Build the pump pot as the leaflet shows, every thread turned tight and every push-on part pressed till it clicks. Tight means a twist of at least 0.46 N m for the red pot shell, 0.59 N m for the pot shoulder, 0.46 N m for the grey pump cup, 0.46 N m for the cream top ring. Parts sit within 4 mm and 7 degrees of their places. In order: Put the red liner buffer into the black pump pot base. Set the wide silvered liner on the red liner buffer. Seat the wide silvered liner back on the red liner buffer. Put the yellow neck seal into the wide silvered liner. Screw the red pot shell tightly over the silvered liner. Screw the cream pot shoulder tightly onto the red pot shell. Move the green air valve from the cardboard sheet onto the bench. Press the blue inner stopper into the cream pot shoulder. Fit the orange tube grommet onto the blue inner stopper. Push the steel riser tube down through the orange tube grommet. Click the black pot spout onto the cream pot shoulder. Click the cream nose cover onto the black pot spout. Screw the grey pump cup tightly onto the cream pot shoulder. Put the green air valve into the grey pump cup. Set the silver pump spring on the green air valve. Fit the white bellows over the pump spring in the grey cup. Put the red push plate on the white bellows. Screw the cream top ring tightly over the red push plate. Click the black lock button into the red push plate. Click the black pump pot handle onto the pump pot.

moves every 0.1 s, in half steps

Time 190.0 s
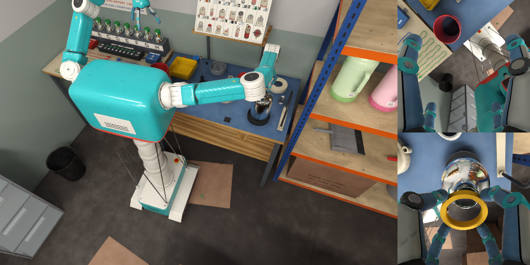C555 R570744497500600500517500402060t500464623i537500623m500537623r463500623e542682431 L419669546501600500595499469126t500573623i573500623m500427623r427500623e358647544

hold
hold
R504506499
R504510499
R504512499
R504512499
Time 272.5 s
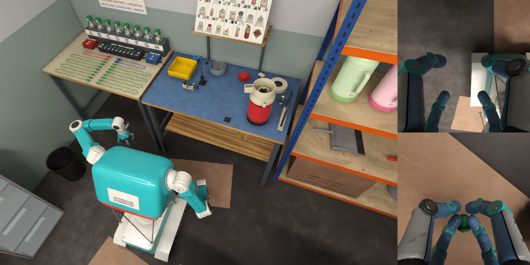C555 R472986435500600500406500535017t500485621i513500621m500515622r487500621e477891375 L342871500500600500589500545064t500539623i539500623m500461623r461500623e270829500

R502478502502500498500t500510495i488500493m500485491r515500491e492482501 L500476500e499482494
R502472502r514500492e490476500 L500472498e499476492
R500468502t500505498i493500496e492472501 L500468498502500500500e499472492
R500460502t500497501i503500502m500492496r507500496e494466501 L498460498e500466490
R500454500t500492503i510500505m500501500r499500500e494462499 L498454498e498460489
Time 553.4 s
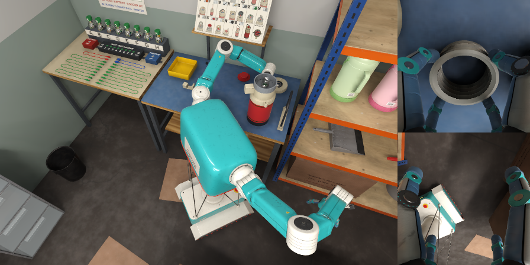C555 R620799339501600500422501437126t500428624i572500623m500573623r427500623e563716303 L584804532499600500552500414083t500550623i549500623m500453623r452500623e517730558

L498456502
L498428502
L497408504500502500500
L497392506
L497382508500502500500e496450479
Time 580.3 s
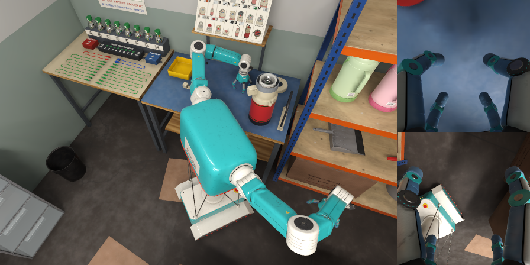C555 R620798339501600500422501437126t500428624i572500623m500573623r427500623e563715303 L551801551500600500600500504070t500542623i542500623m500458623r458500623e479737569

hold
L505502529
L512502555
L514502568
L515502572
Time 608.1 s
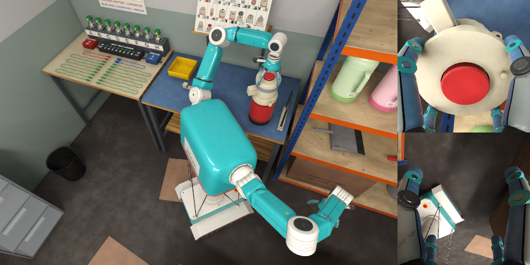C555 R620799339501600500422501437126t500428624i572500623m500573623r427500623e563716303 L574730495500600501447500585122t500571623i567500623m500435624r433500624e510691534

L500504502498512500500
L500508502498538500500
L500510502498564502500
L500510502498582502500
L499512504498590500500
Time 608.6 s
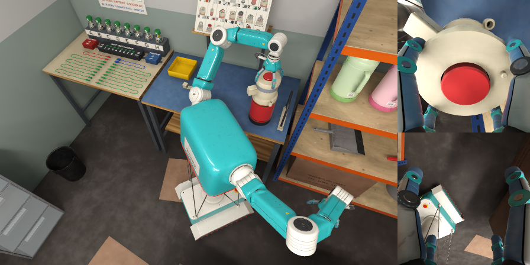C555 R620799339501600500422501437126t500428624i572500623m500573623r427500623e563716303 L574730495501600501494499600122t500571623i567500623m500435624r433500624e512694536

L499512504498594500500
L502512502498594502500
L504512503498594502500
L502512502498594500500
L502512502498594500500
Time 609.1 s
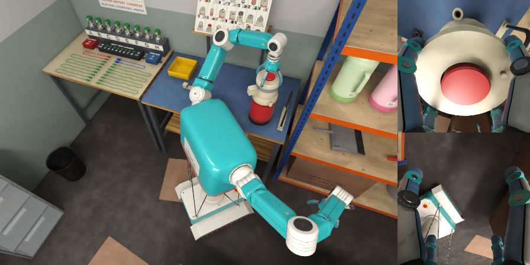C555 R620799339501600500422501437126t500428624i572500623m500573623r427500623e563716302 L574730495501600500572499569122t500571623i568500623m500435624r433500624e516700540

L502512502500594502500
L502512500498594502500
L502512502498594500500
L502512502498594500500t500476504i442500494r556500495
L502512500498596500500
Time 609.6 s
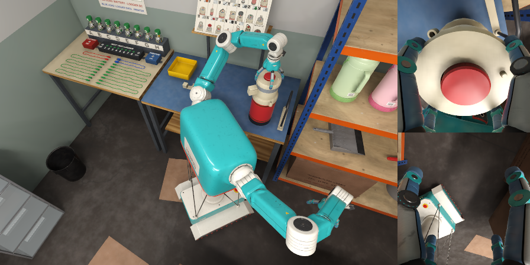C555 R620799339501600500422501437126t500428624i572500623m500573623r427500623e563716303 L574730495501600500599499490122t500571623i567500623m500435624r433500624e520705542

L502512500498596502500
L502512500498594502500
L500512500498594500500
L500512500498594500500
L500512500498594502500
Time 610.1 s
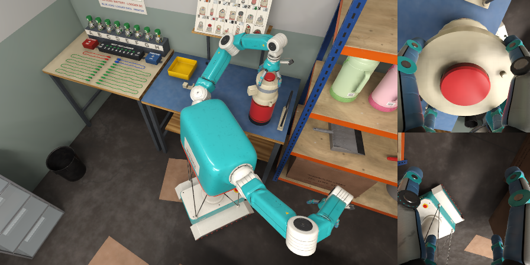C555 R620799339501600500422501437126t500428624i572500623m500573623r427500623e563716303 L574730496500600501556500417122t500571623i567500623m500435624r433500624e524711543

L502512498498594502500
L500512498498594500500
L500510498498596500500
L500512498498596502500
L500512498498594502500
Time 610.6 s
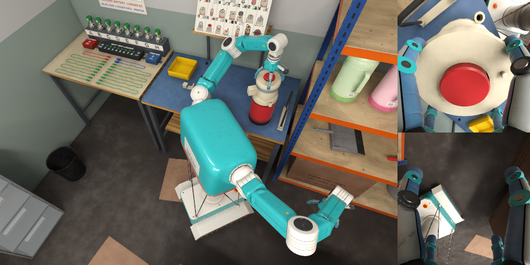C555 R620799339501600500422501437126t500428624i572500623m500573623r427500623e563716303 L574731496500600501473501404122t500571623i567500623m500435624r433500624e527715544

L498510498498594502500
L498510498498596502500
L498512498498596500500
L498512498498594500500
L498510500498594502500
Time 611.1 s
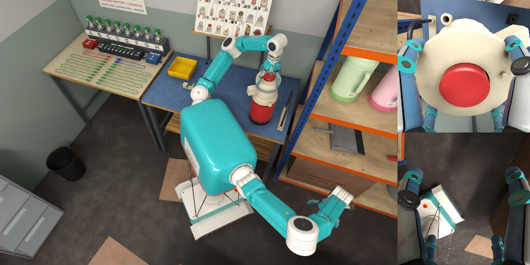C555 R620799339501600500422501437126t500428624i572500623m500573623r427500623e563716303 L574731496501600500409501458122t500571623i567500623m500435624r433500624e528715544

L498510498500594502500
L498510498500588502500
L496512497498578502500
L496512499498554502500
hold
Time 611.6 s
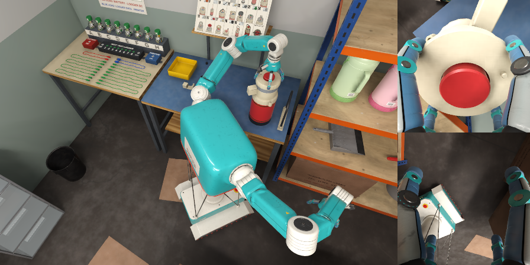C555 R620799339501600500422501437126t500428624i572500623m500573623r427500623e563716303 L574731496501600500402500521122t500571623i567500623m500435624r433500624e528715544

hold
L496502501500500500500t500479505i444501495m500549496r554501496
Lt500490503i472500503m500524502r527500503
L496502499500502502500t500501500i500500501m500500501r499500500e508480477
Lt500501500i501500500m500498500r498500500
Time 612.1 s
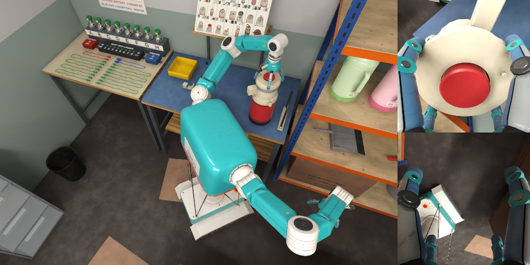C555 R620799339501600500422501437126t500428624i572500623m500573623r427500623e563716303 L574731496500600500402500522126t500572623i569500623m500433624r431500623e527714544

L496502499500498500500t500502500i502500501m500498501r498500501
L496502499500476500500t500503499i503500500m500498500r498500500e500470478
L498502500500448500500t500503499i505500499m500495499r498500500e481444472
R498500502 L496500501500422498500t500502499r498500500e473436469
L495500503500404498500t500500499m500496499r498500500
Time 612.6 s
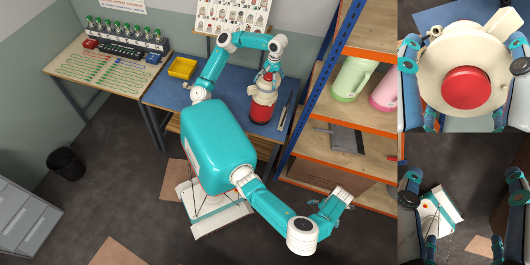C555 R620799338501600500422501437126t500428624i572500623m500573623r427500623e563716303 L574731495500600501403500477126t500576622i574500623m500428623r425500622e520705542

L497502504500396500500t500499500m500497499r499500500e497466471
L499502504500394500500r501500500
L498500502500396500500
L496502501500396500500e501472470
L498502502500394500500
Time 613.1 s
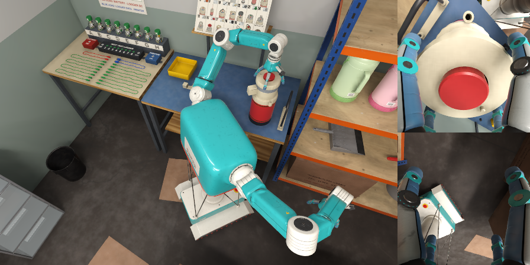C555 R620799338501600500422501437126t500428624i572500623m500573623r427500623e563716302 L574731495500600500465500406126t500575622i574500622m500426623r426500622e516699540

L498500502502394500500
L497502504502396500500e502472466
L498502502500396500500
L496502501500396500500
L498502502500398500500e501472464
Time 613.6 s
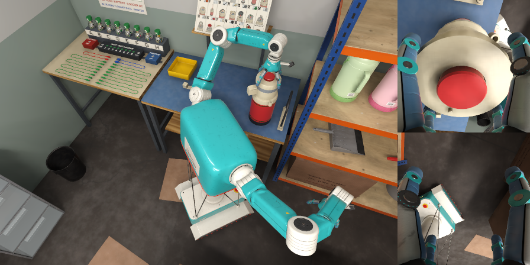C555 R620799338501600500422501437126t500428624i572500623m500573623r427500623e563716303 L574731495500600500559500419126t500575622i574500622m500425622r426500622e512694536

L498502502502412500500
L498500502502434500500
L497502504500462500500
hold
hold
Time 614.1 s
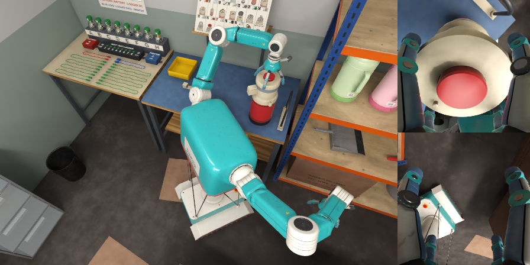C555 R620799338501600500422501437126t500428624i572500623m500573623r427500623e563716303 L574731495500600500587500450126t500575622i574500622m500425622r426500622e510691534

Lt500494502i495500501m500506501r505500501
Li494500501m500507501r506500501
Lt500494501m500504500
Lt500496500i501500500m500499500r505500500
Lt500497500r499500500
Lt500497500r499500500
Lt500495502i488500504m500513504r511500503
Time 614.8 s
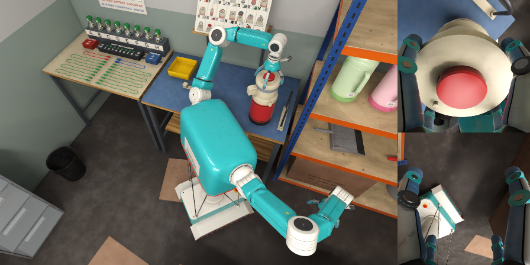C555 R620799338501600500422501437126t500428624i572500623m500573623r427500623e563716303 L574731495500600500586500450126t500567623i572500623m500426622r430500623e510691534

Lt500483503i468500505m500533505r531500503
Lt500470502i451500501m500551501r548500499
Lt500467501i448500499m500553499r551500497
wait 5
L496502501
hold
hold
L496506501500510500500
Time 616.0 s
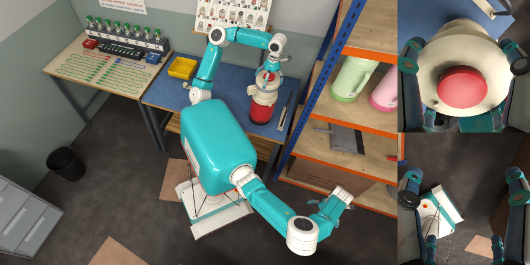C555 R620799338501600500422501437126t500428624i572500623m500573623r427500623e563716303 L574731495500600500586500450121t500565624i569500624m500430623r434500624e509691534

L496510501500526500500
L496516501500544500500
L496520501500558500500
L498522502500566500500
L498522502500570502500
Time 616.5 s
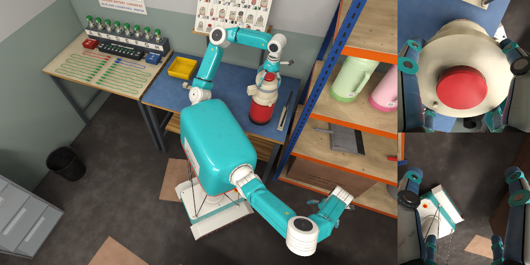C555 R620799338501600500422501437126t500428624i572500623m500573623r427500623e563716302 L574731495501600500558499419121t500565624i569500624m500430623r434500624e511694537

L497524504500570502500
L497524504500570500500
L500524502500570500500
L500524502500570500500
L500524502500570500500
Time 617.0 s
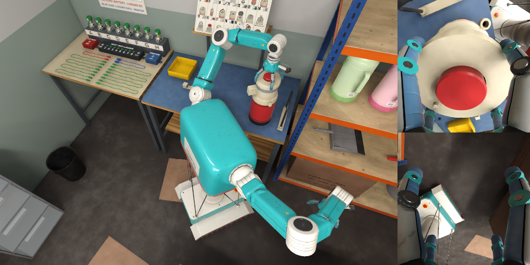C555 R620799338501600500422501437126t500428624i572500623m500573623r427500623e563716302 L574732495501600500498500400121t500565624i568500624m500430623r434500624e514698540

L500524502498570502500
L502524502498570502500
L502524502498570500500
L502524502498570500500
L502526500498570500500
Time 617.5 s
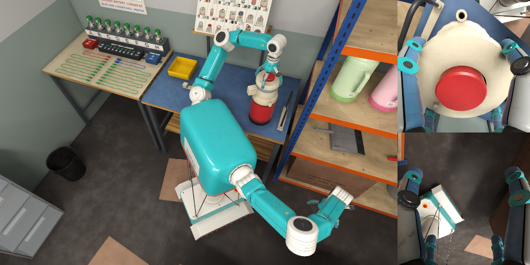C555 R620799338501600500422501437126t500428624i572500623m500573623r427500623e563716303 L573732495500600500439501421121t500565624i568500624m500430623r433500624e518703542

L502526500498570500500
L502524500498572502500
L502524500498570502500
L502524498498572502500
L502524498498562502500
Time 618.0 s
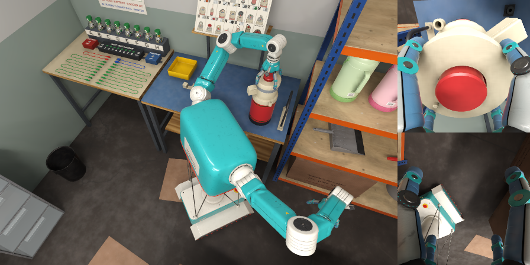C555 R620798338501600500422501437126t500428624i572500623m500573623r427500623e563716303 L574732496501600501404501472121t500565624i568500624m500430623r433500624e521707543

L500502502500496500500
hold
hold
R498500502
hold
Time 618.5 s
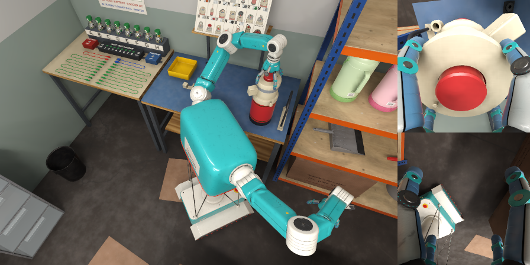C555 R620799338501600500422501437126t500428624i572500623m500573623r427500623e563716303 L574732496501600501404501471121t500565624i568500624m500430623r434500624e521707543

Lt500471502i453500500m500548501r546500499
Lt500487502i479500504m500522504r521500503
Lt500501500i501500500m500499500r499500500
Lt500502500i502500500m500498500r498500500
Lt500503500i502500500m500498500r497500500
Lt500503500i502500499m500498499r497500500
Lt500508498i507500497m500494497r494500498
Lm500495498
Lt500505498i504500498m500498499r496500498
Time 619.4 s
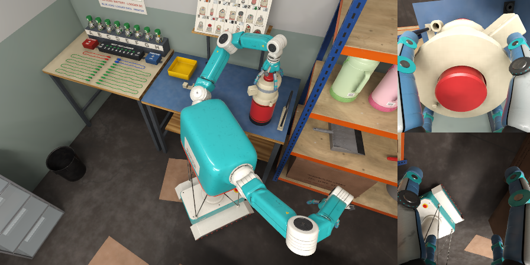C555 R620799338501600500422501437126t500428624i572500623m500573623r427500623e563716303 L574732496501600501404501471126t500576622i578500621m500422620r425500621e521707543

Li499500500
Li499500500m500501501
Lr499500500
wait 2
L498478502e506468467
L497452504e496448455
L495440503e493442448
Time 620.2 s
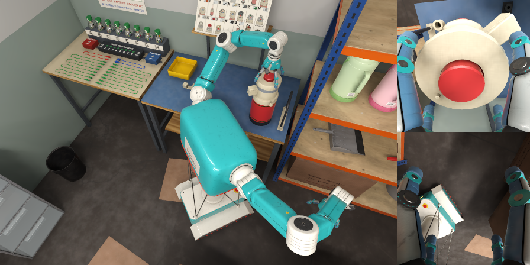C555 R620799338501600500422501437126t500428624i572500623m500573623r427500623e563716303 L574727496501600501404501471126t500577621i577500621m500423621r423500621e519703541

L492444509500494500500e491446450
L477460528500484500500e473454469
L458478551500472500500t500494502i498500502m500506502r505500502e458472496
L439494576500464500500t500486502i490500503m500514502r513500502e445492523
L429506589500458500500i489500503m500512502e436506537
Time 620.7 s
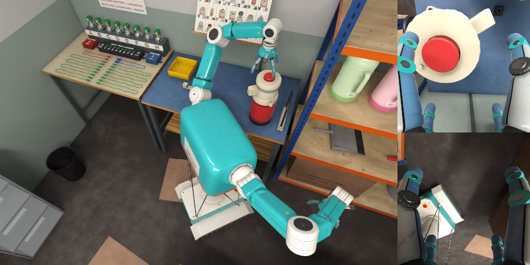C555 R620799338501600500422501437126t500428624i572500623m500573623r427500623e563716303 L566717506500600501412501453126t500571623i574500622m500429623r428500623e506695541

L424520594500454500500t500493500i489500501m500512500r512500500e431516542
L422530592500452500500t500496500i488500500m500512500r512500500e430524540
L427546586500448500500t500494500i489500500m500512500r512500500e432530538
L432562581500444500500t500494500i489500500m500512500r512500500e435536535
L442578573500442500500t500494500i489500500m500512500r512500500e440540530
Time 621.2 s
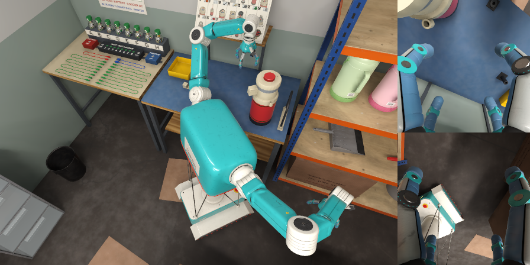C555 R620798338501600500422501437126t500428624i572500623m500573623r427500623e563716303 L546727530501600501443501418097t500558623i556500623m500448623r448500623e482706556

L450592564500440502500t500494500i489500500m500512500r512500500e447544525
L457600555500438502500t500492500i489500500m500512500r512500500e454544520
L464606550500438500500t500491500i489500500m500512500r512500500e459542515
L469610545500436500500t500491500i488500500m500512500r512500500e464538510
L474612542500436500500t500491500i488500500m500512500r512500500e470532507
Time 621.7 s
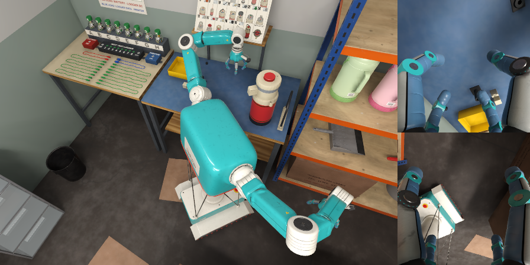C555 R620799338501600500422501437126t500428624i572500623m500573623r427500623e563716303 L536754545500600501499501400068t500546623i540500624m500465623r465500623e465721562

L478612541500434500500t500490500i488500500m500512500r512500500
L480612541500434500500t500488500i487500500m500505500r507500500
L481614539500434500500t500487500i489500500m500506500r505500500
L483614538500432500500t500487500i494500500r504500500
L486610532500434500500t500496499i495500498m500505499r505500499
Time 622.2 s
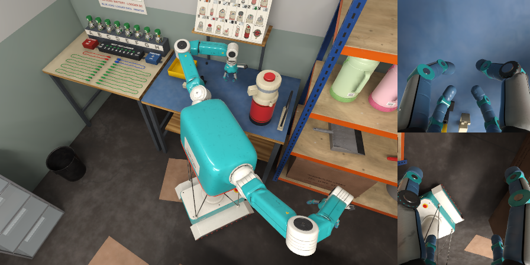C555 R620799338501600500422501437126t500428624i572500623m500573623r427500623e563716303 L531785555500600500558500419039t500529624i524500624m500476623r476500623e457729562

L489602526500440500500t500489495i482500492m500518492r518500492
L493580517500452500500t500497499i496500499m500503499r503500499
L496556509500464500500t500489497i488500495m500512495r512500495
L497530504500482498500t500502503i508500504m500492504r492500504
L500512502t500499500i500500501m500500501r500500501
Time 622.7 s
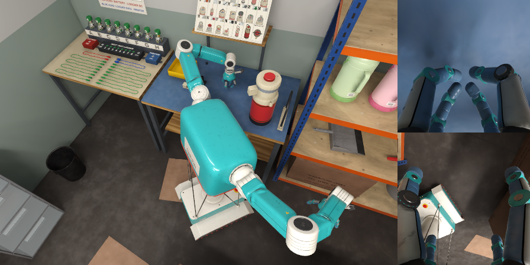C555 R620799338501600500422501437126t500428624i572500623m500573623r427500623e563716303 L530804559500600500585500448018t500519621i513500620m500487620r487500620e459731563

L500502502500500500500t500503502i509500503m500491503r491500503
hold
hold
hold
hold
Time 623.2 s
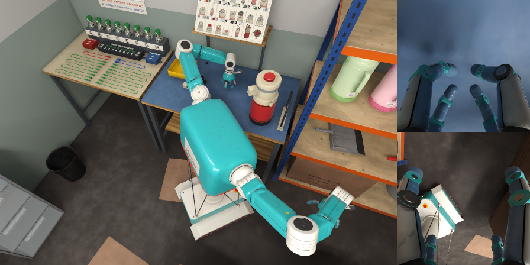C555 R620799338501600500422501437126t500428624i572500623m500573623r427500623e563716303 L530804559500600500585500448030t500522623i522500623m500478623r479500623e459731563

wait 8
L500504502
hold
hold
L500502502
hold
L499502506
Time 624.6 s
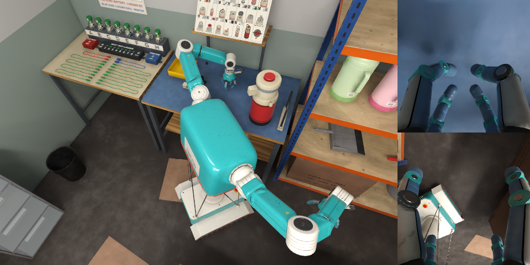C555 R620799338501600500422501437126t500428624i572500623m500573623r427500623e563716303 L530804559500600500585500448030t500522623i522500623m500478623r479500623e459731563

L491502527500504500500
L481502547500508500500
L475502560500510498500
L474502564500512498500
L474502566500514500500
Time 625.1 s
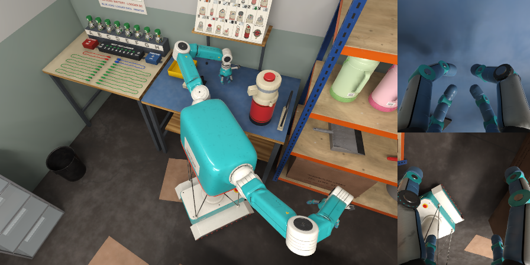C555 R620799338501600500422501437126t500428624i572500623m500573623r427500623e563716303 L525804573500600500580500440030t500522623i522500623m500478623r479500623e455732562

L473504568500514500500
L474504566500512500500
L473504568500512500500
L474504566500512500500
L474502566500512500500
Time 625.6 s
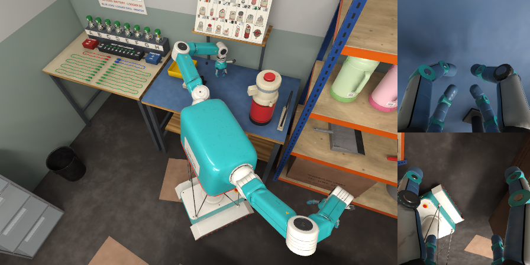C555 R620799338501600500422501437126t500428624i572500623m500573623r427500623e563716303 L517804591500600500573500431030t500522623i522500623m500478623r479500623e453732562

L473502568500514500500
L473504568500514500500
L473504568500512500500
L474504566500512500500
L474504566500510500500
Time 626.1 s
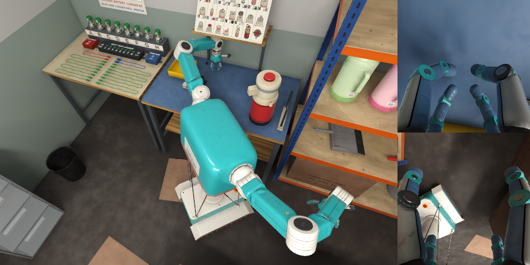C555 R620799338501600500422501437126t500428624i572500623m500573623r427500623e563716303 L510804608500600500564500423030t500522623i522500623m500478623r479500623e457732563

L472504564500508500500
L465504561500500500500
L459504560500490500500
L455504559500486500500
L455504559500488500500
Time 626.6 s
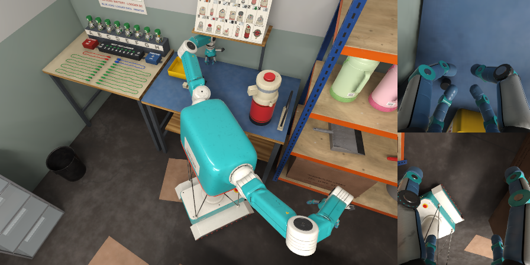C555 R620799338501600500422501437126t500428624i572500623m500573623r427500623e563716303 L500804624500600500568500426030t500522623i522500623m500478623r479500623e463734566

L459506556502488500500
L467506547502490502500
L478504531500494500500
hold
hold
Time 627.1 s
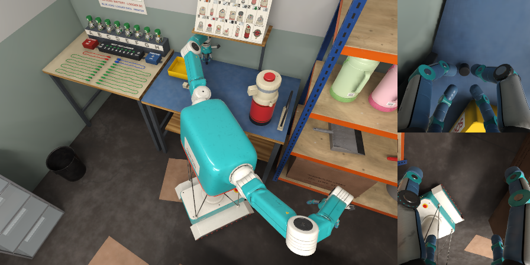C555 R620799338501600500422501437126t500428624i572500623m500573623r427500623e563716303 L495804631500600501572500430030t500522623i522500623m500478623r479500623e468736567

hold
L499520506498506502500
L497532508498510502500t500497500i497500500m500503500r503500500
L497538508500512500500t500495498i493500497m500507497r507500497
L495534507500512500500t500497500i498500500m500502500r502500500
